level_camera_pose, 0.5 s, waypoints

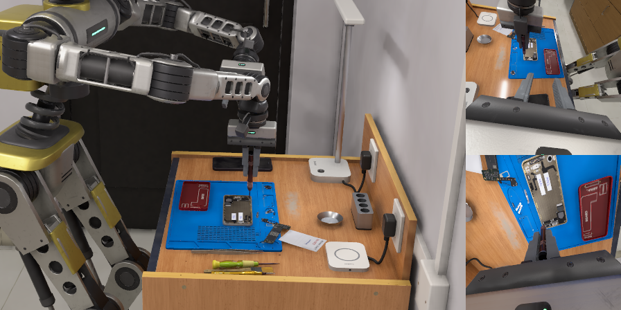R 62 742 1692, 0 100 0, -100 0 8, 11. L 22 641 1889, -19 60 -78, -97 0 24, 40. Base. Camera 825, 1 38 92, 100 -3 0
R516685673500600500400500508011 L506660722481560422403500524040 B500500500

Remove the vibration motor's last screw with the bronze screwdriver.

R516687673500600500400500498000
